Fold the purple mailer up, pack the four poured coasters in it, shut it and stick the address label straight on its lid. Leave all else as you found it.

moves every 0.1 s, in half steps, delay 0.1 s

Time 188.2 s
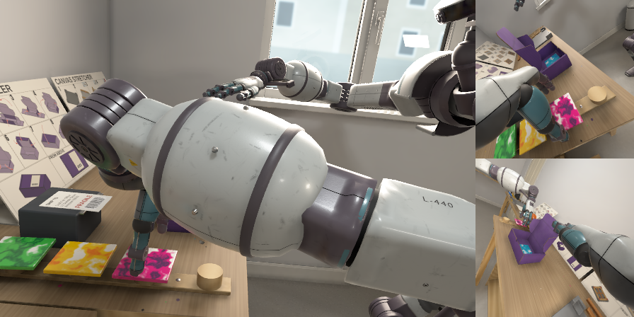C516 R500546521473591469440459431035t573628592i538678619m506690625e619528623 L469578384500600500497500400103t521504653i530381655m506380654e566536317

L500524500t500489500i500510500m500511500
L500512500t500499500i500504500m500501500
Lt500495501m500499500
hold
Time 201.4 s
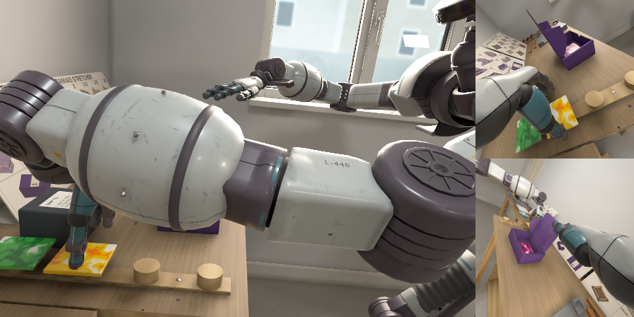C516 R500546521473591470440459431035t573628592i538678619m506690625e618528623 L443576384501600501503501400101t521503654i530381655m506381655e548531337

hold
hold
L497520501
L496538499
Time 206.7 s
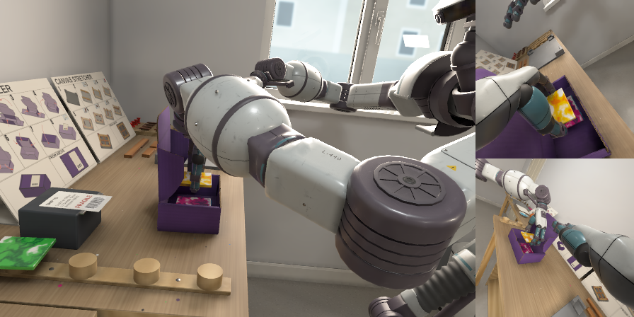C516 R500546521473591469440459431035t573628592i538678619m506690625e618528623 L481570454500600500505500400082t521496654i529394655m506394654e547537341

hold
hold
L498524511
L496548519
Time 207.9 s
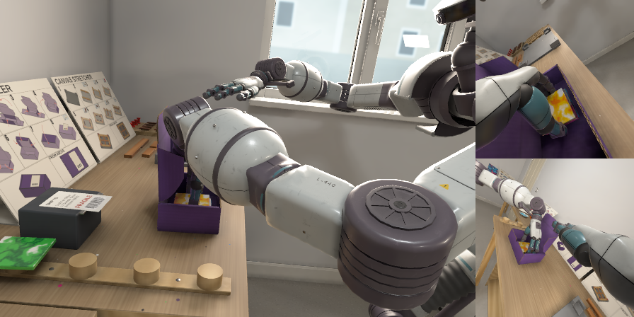C516 R500546521473591469440459431035t573628592i538678619m506690625e618528623 L481587457500600500505500400082t521496654i530394655m506394654e548545343

Lt500477499i500515499m501508499
Lt500492501i500505500m500503500
Lt501500500i500499500m499500500
Lt501500500m500499500
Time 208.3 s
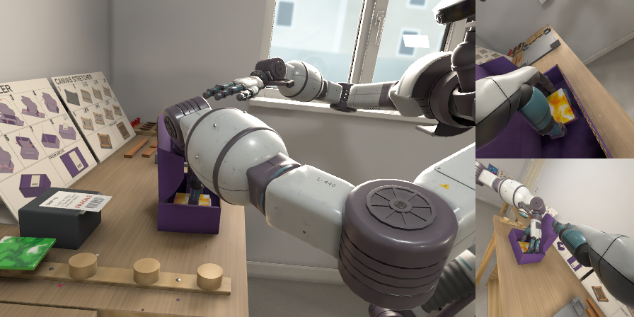C516 R500546521473591469440459431035t573628592i538678619m506690625e618528623 L481586457500600500505500400083t520497654i530394655m506394654e548545343

Lt501500500i500499500m500499500
Li500499500m500499500
Lt500502500i500497500m500497500
Lt500507500i500491500m500491500
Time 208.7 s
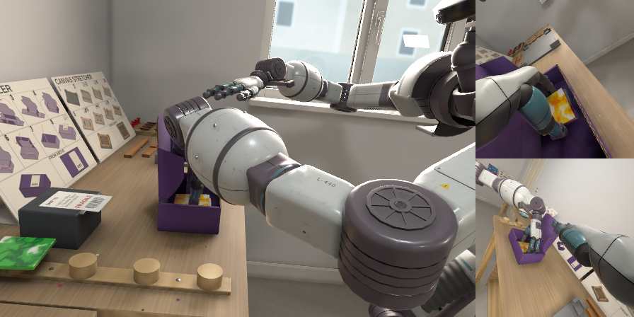C516 R500546521473591469440459431035t573628592i538678619m506690625e618528623 L481586457500600500505500400087t521499653i530392655m506392655e548545343

Lt500511500i500487500m500487500
Lt500508500m500489500
Lt500502500
Lt500498500
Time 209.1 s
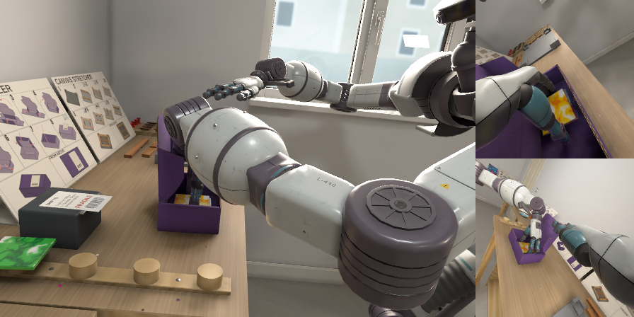C516 R500546521473591469440459431035t573628592i538678619m506690625e618528623 L481586457499600500505500400110t521509653i530379655m505378655e548544343

L500494500t500497500
L500462500
L502426494
L514414473
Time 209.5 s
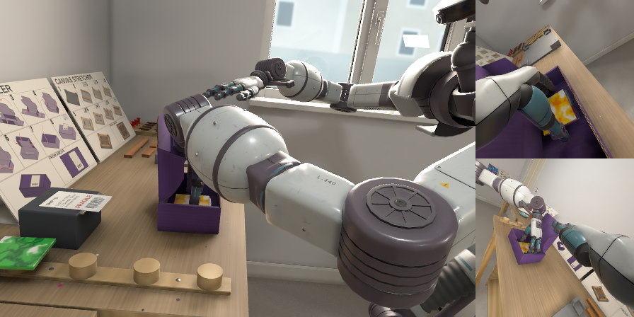C516 R500546521473591469440459431035t573628592i538678619m506690625e618528623 L481581457499600500505501400107t521506654i530378655m505378655e547541342

L526424448e517460454
L537450421
L541472405
L535492393499496497500
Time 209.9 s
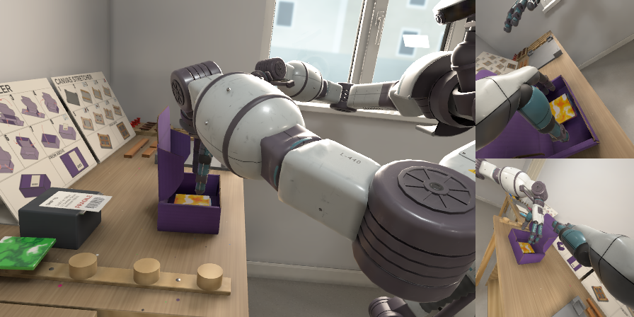C516 R500546521473591469440459431035t573628592i538678619m506690625e619528623 L486567447499600500505500400108t521506653i530378655m505377655e551536333

L519496392499488497500e565488423
L509498399499476497500e565480426
L505498409499468497500
L505500423498464499500
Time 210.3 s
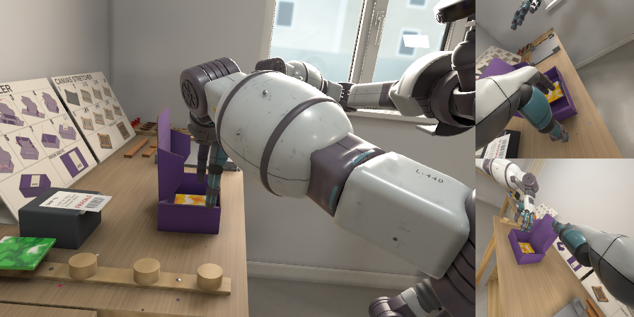C516 R500546521473591469440459431035t573628592i538678619m506690625e619528623 L491566425499600500515500401108t521506653i530378655m505377655e565534317

L502500433500462500500
L491500443500462500500
L477500445500462500500
L459500450500462500500
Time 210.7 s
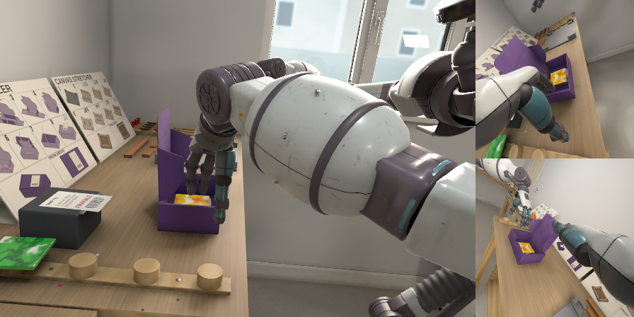C516 R501546521473591469440459431035t573628592i538678619m506690625e619528623 L491566410500600500541500409108t521506653i530378655m505377655e577531306

L444502454500462500500
L431500460500462500500e493490503
L423500464499462502500
L416500467499462502500
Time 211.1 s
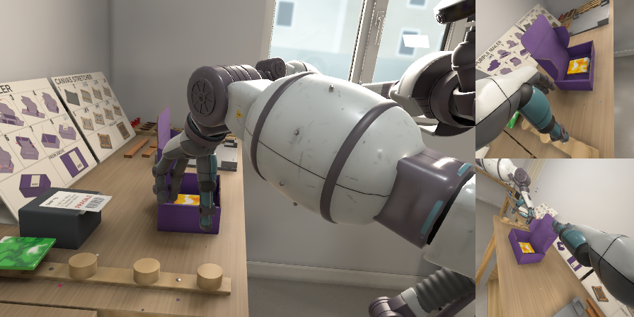C516 R500546521473591470440459431035t573628592i538678619m506690625e618528623 L480566400501600501565500424108t521506653i530378655m505377655e579530305

L411500470499464502500
L412500473499464502500
L414500477499462502500e462496530
L414504480498462503500e460496533
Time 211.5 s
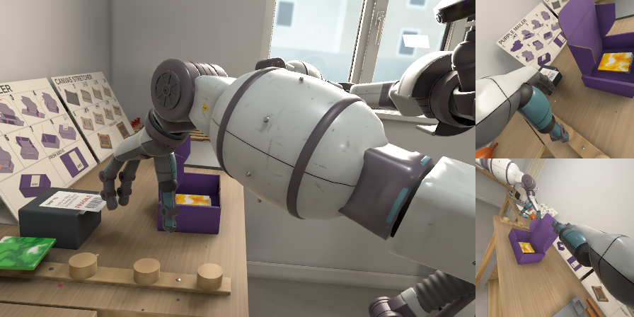C516 R500546521473591470440459431035t573628592i538678619m506690625e618528623 L462566393501600501584500445108t521506653i530378655m505377655e572530310

L410508482498462503500e456500540
L409518484499462502500e454504546
L406520484498462503500e450504551
L405522486498462503500e448504559
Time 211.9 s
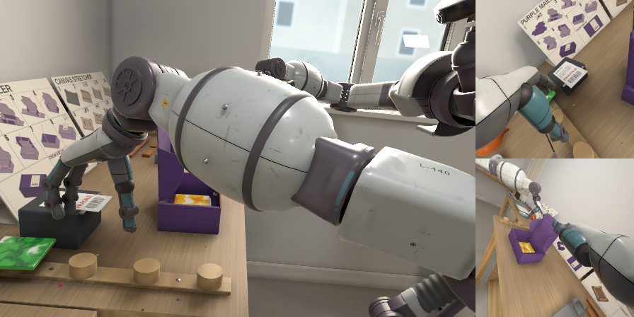C516 R500546521473591470440459431035t573628592i538678619m506690625e618528623 L440568388501600501597499475108t521506653i530378655m506377655e560530321

L403528489499462502500e445504566
L404528492498464503500
L411528495496466502500
L442516499496478502500
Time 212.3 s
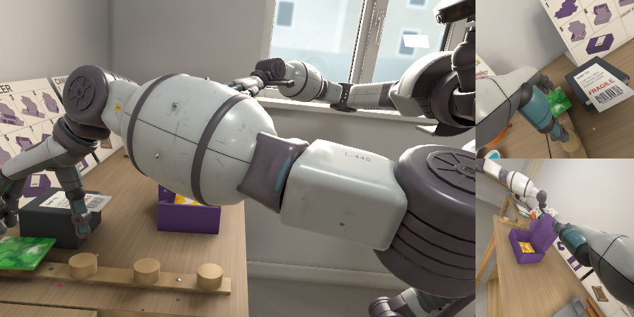C516 R500546521473591470440459431035t573628592i538678619m506690625e618528623 L420574385501600501600499502108t521506653i530378655m506377655e548530337

hold
hold
hold
L496516492
